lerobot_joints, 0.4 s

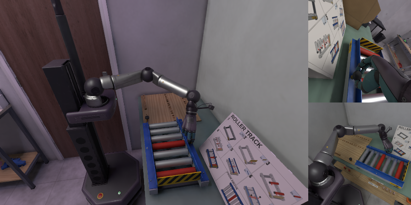R joints -17 88 -81 66 50 69 73, 594 -269 110, 0 1 -100, -39 -92 -1, 25, tips 10 26 124, 24 68 125, 5 65 123, -10 43 56, -22 42 51. Torso joints 737. Base. Camera 325 -833 745, 10 83 -55, 99 -13 -3
{"j1.pos": -16.6, "j2.pos": 88.3, "j3.pos": -81.3, "j4.pos": 66.1, "j5.pos": 50.0, "j6.pos": 69.1, "j7.pos": 72.9, "grip.pos": 26, "thumb_x.pos": 10.1, "thumb_y.pos": 26.3, "thumb_z.pos": 123.6, "index_x.pos": 24.1, "index_y.pos": 68.1, "index_z.pos": 124.7, "middle_x.pos": 4.7, "middle_y.pos": 65.1, "middle_z.pos": 123.3, "ring_x.pos": -10.2, "ring_y.pos": 42.8, "ring_z.pos": 55.7, "little_x.pos": -21.9, "little_y.pos": 42.0, "little_z.pos": 51.2, "t1.pos": 737.3, "forward.pos": 0.0, "left.pos": 0.0, "turn_left.pos": 0.0}

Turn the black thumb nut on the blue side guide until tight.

{"j1.pos": -18.7, "j2.pos": 72.2, "j3.pos": -64.3, "j4.pos": 87.3, "j5.pos": 61.2, "j6.pos": 29.9, "j7.pos": 12.4, "grip.pos": 40, "thumb_x.pos": 14.4, "thumb_y.pos": 19.7, "thumb_z.pos": 123.6, "index_x.pos": 24.3, "index_y.pos": 72.3, "index_z.pos": 125.2, "middle_x.pos": 5.7, "middle_y.pos": 73.0, "middle_z.pos": 124.5, "ring_x.pos": -10.2, "ring_y.pos": 41.1, "ring_z.pos": 61.5, "little_x.pos": -21.4, "little_y.pos": 41.0, "little_z.pos": 54.7, "t1.pos": 736.1, "forward.pos": 0.1, "left.pos": -0.1, "turn_left.pos": 0.0}
